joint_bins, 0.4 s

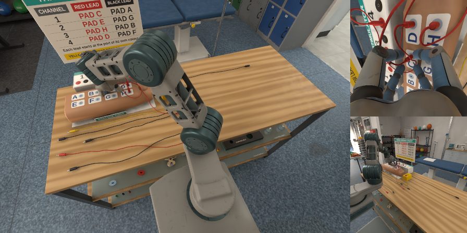R joints 7 -56 27 97 28 31 -106, 652 261 949, 53 -1 -85, -60 71 -38, 37, tips 0 -26 157, 26 0 158, 0 30 159, -26 0 157. Torso joints 566. Base. Head -18 56. Camera 8 141 1526, 53 -17 -83, -31 -95 0

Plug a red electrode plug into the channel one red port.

115 129 93 122 163 170 112 58 128 128 128 128 128 128 128 124 127 128 128 128 128 128 128 128 128 128
